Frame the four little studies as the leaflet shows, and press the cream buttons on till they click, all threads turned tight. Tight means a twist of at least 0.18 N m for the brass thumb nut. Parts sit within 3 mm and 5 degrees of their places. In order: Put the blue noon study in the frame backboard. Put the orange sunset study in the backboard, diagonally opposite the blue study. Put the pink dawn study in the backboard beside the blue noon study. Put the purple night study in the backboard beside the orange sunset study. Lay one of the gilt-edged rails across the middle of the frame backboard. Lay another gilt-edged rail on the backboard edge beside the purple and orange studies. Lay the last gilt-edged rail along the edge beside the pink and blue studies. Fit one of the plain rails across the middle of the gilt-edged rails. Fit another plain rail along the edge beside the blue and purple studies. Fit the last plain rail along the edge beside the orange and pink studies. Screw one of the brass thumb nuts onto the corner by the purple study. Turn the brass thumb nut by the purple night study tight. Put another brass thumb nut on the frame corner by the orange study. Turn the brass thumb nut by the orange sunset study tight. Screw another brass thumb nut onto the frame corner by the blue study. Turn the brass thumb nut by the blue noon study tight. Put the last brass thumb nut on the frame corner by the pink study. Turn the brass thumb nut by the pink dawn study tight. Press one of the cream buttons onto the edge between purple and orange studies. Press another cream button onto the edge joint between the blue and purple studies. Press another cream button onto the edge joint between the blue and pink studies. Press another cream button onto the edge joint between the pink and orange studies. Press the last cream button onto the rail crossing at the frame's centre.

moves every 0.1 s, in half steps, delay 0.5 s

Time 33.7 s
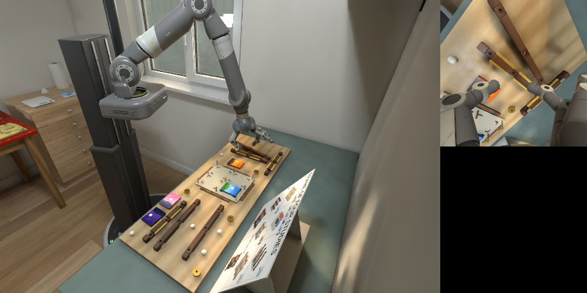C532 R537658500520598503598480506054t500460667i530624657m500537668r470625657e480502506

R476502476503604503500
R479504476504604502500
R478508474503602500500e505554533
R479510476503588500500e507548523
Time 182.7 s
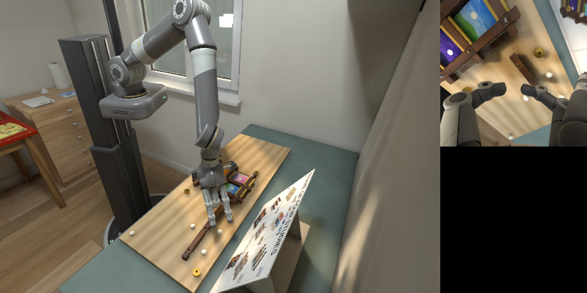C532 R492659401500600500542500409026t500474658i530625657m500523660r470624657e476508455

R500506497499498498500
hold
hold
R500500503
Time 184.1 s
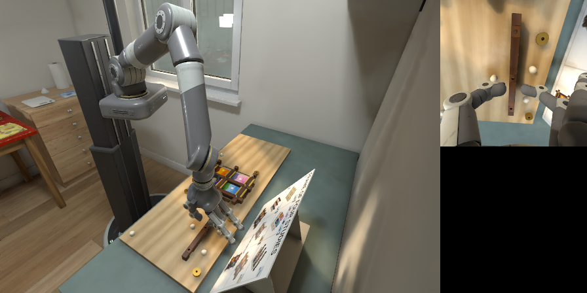C532 R488664382501600500587499451026t500474658i530625657m500523660r470624657e468515436

R501526502
R500516500
R500508500
hold
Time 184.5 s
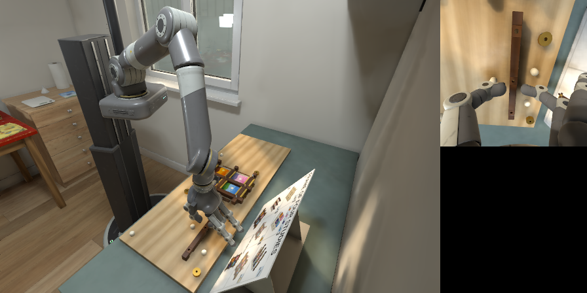C532 R488668382501600500587499451026t500474658i530625657m500523660r470624657e468517435

hold
hold
Rt500505500m500495500
hold
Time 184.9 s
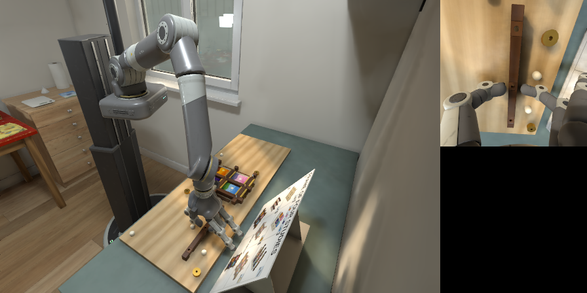C532 R488673382501600500587499451026t500474658i530625657m500523660r470624657e469521433

Rm500495500
Rt500503500m500495500
Rt500503500m500495500
Rt500503500m500495500
Rt500504500m500495500
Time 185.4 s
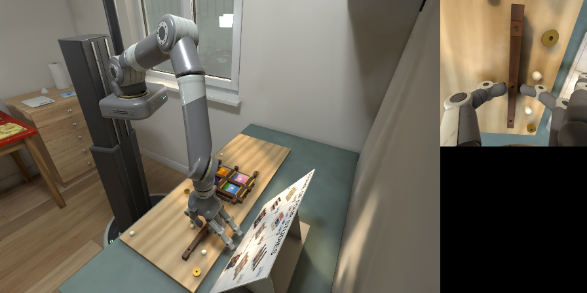C532 R488673382501600500587499451022t500476658i530625657m500521660r470624657e469521433

Rt500500499m500499499
Rt500501498i500499501m500496497r500498502
Rt500502497i500496504m500495496r500494505
Rt500504498i500494505m500494497r500493506
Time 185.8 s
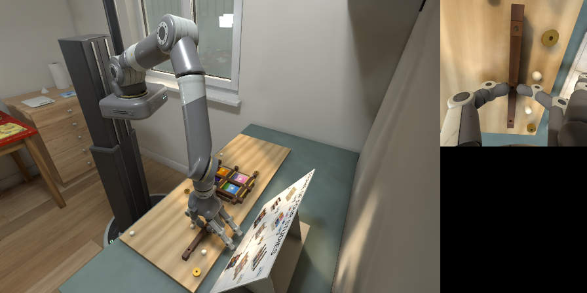C532 R488673382501600500587499451012t500480658i530625657m500515660r470624657e469521433

Ri500492506m500494497r500492506
Rt500505498i500492506m500493497r500492506
Ri500492506m500492496r500492506
Rt500505497i500492505r500492505
R498496501i500492505r500492505
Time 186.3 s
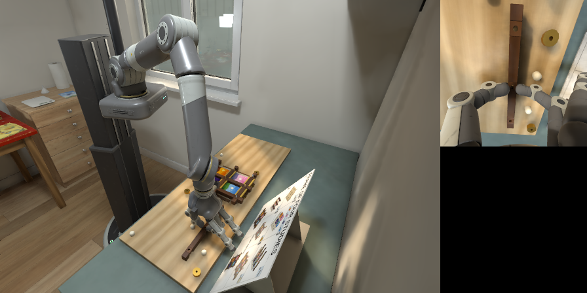C532 R488673382501600500587499451011t500480658i530622659m500514660r470621660e469521433

R498492501i500492505r500492505
R500478500i500492505r500492505e505486514
R500458500i500492504r500492504e503474521
R501444502e496462522
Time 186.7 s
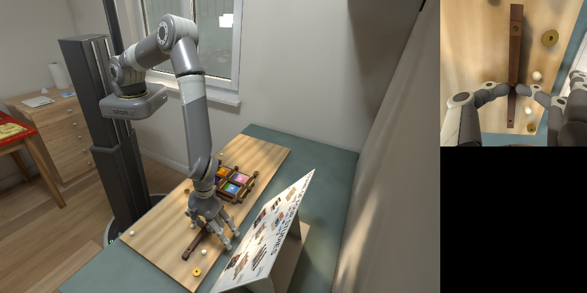C532 R488673382501600500587499451011t500480658i530612667m500514660r470611667e469521433

R501440504i500496502r500495502e490458522
R506450516501492502500i500496502r500496502
R513468536501480502500
R526486565500466500500
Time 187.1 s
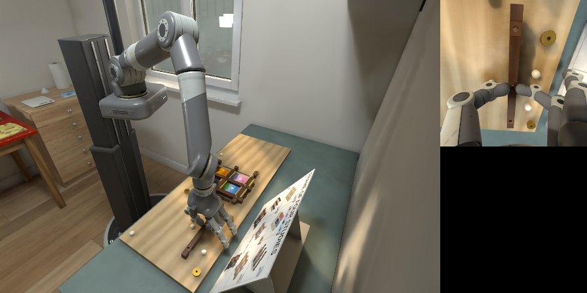C532 R488670382501600500587499451011t500480658i530602673m500514660r470602673e469519434

R535496594500452500500
R542498615500440503500
R549500625500436503500
R551500631500434500500
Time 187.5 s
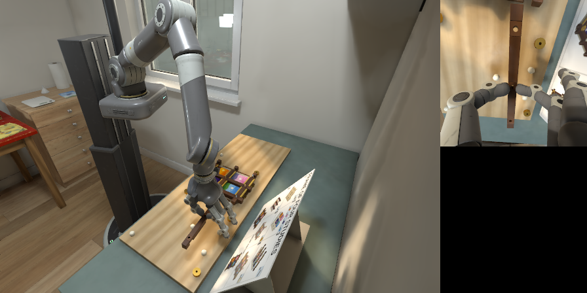C532 R489658385501600500589499455011t500480658i530596676m500514660r470595676e467511439

R550500632502432499500
R547500629501432502500
R548500631501434502500
R548500631500436500500
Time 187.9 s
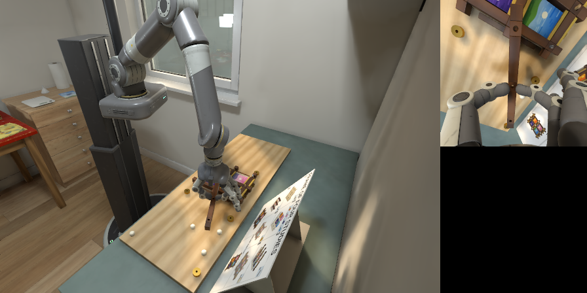C532 R497657406500600500600500492011t500480658i530595676m500514660r470594677e468504448

R548500623502436499500e521498567
R541502607502444499500e521502557
R532506584500458500500e517506541
R521510557500472500500
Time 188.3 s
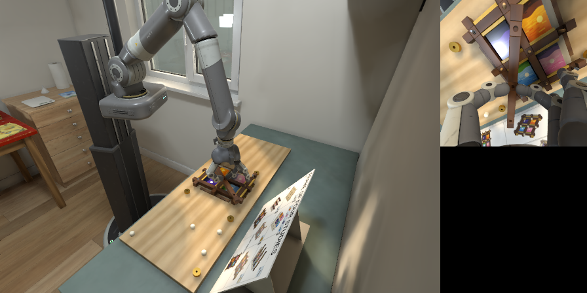C532 R508657435500600500590500543011t500480658i530595676m500514660r470594677e472500460

R510512529503484500500
R504510510
R501508502
R500504500
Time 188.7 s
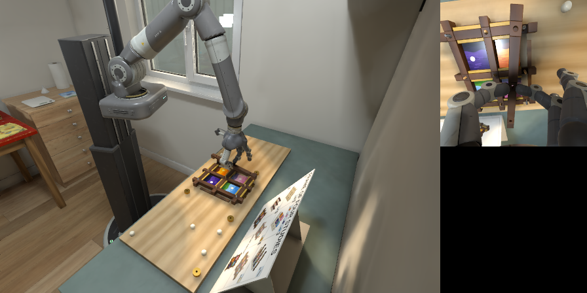C532 R517657461500600500562500578011t500480658i530595676m500514660r470594677e477499474

R500502500499500498500
hold
hold
R499500498
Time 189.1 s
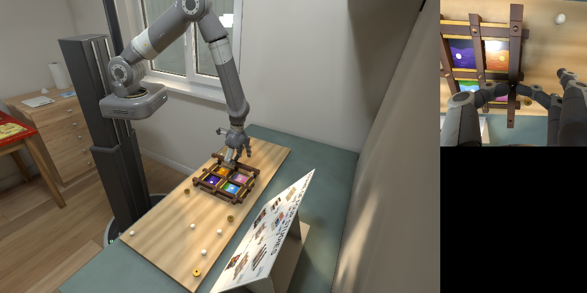C532 R519660467500600501554499584011t500480658i530595676m500514660r470594677e479501477

hold
hold
hold
R500502500503500500500
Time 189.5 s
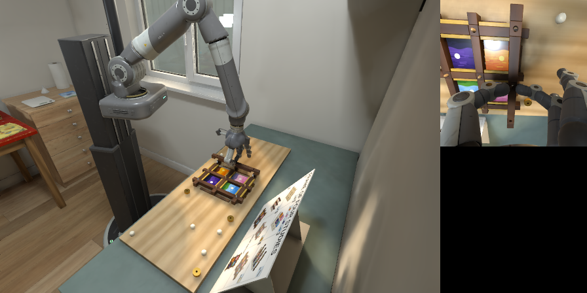C532 R519660467500600500554500584011t500480658i530595676m500514660r470594677e479501478

R500504497506500498500
R500512497
R499520498
R498524501
R500522500
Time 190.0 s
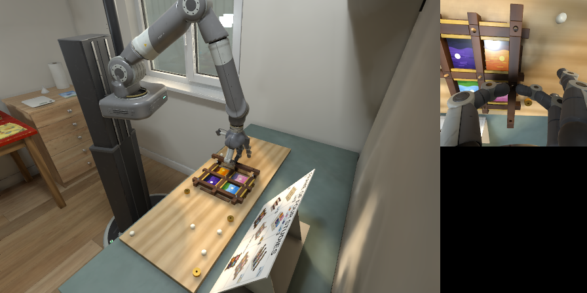C532 R519660467500600500554500584011t500480658i530595676m500514660r470594677e479501477

R500516500
R500508500
hold
R500500500
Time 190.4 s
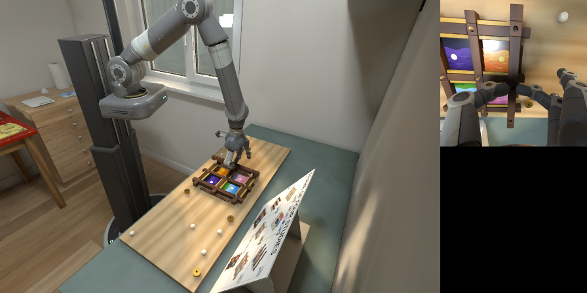C532 R519663466501600503554497584011t500480658i530595676m500514660r470594677e480503474

hold
hold
hold
hold
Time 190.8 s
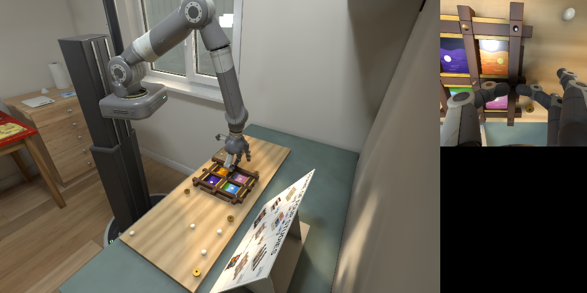C532 R519667467501600503554497584011t500480658i530595676m500514660r470594677e482506473

R502500499
R500500500499500498500
hold
R498500501499500498500
R498500501
R497498500499500498500
hold
R499500498500500497500
